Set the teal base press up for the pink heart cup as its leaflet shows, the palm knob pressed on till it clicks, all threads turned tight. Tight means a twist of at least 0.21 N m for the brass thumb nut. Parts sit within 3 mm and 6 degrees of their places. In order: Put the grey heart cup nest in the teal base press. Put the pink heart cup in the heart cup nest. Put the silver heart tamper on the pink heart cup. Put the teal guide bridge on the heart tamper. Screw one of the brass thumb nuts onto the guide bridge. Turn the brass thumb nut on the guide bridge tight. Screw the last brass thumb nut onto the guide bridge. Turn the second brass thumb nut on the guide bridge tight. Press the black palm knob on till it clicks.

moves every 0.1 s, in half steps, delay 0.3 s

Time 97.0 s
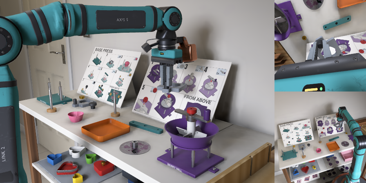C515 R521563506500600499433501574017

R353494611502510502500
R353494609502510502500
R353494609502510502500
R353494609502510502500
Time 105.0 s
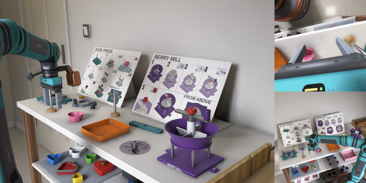C515 R406596549499600501430499571095

R558520497500494498500
hold
hold
hold
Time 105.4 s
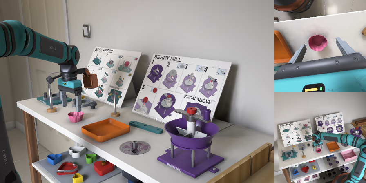C515 R425599547499600501424499565095

R502498498500500498500
hold
hold
R500512498500506500500
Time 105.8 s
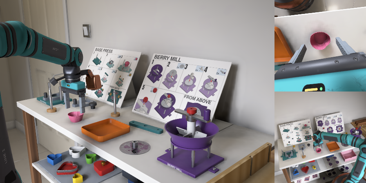C515 R427600547500600501424499565095

R500528498498512500490
R502536496498512500500
R500534498
R500522498
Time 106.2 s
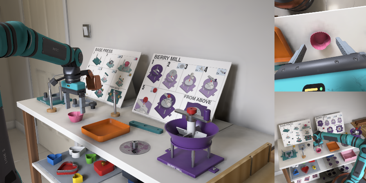C515 R428601547500600501425500566095

hold
hold
hold
R500498498500500500475
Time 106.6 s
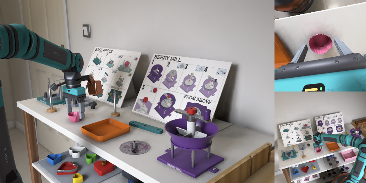C515 R428606547500600500428500569085

hold
hold
hold
hold
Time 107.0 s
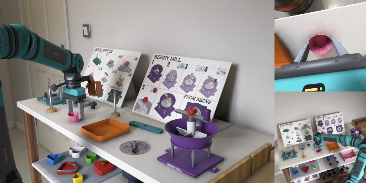C515 R428607547500600500428500569068

R500498496502500500497
hold
hold
R500498498500500500500
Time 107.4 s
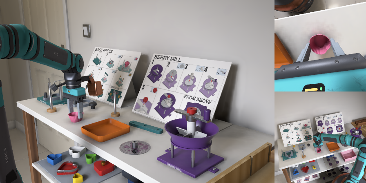C515 R428607547500600500428500569061

hold
hold
R500472498
R498440502
R497402516500504500500
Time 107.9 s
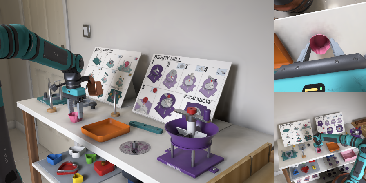C515 R428607547500600500428500569059

R492382536500510500500
R485384569500520500500
R477398601500526500500
R468424628500534500500
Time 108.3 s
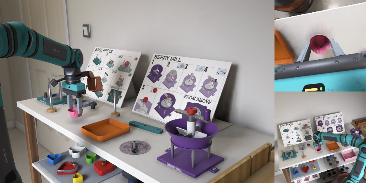C515 R428599547500600500428500569059

R456444642500538500500
R449458646500540500500
R441464647500540500500
R432466643500540500500
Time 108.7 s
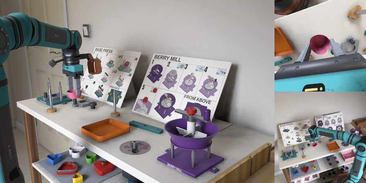C515 R425582562500600500438500578059

R426468639500540500500
R418468636500540502500
R412468632502542502500
R404468629502542502500
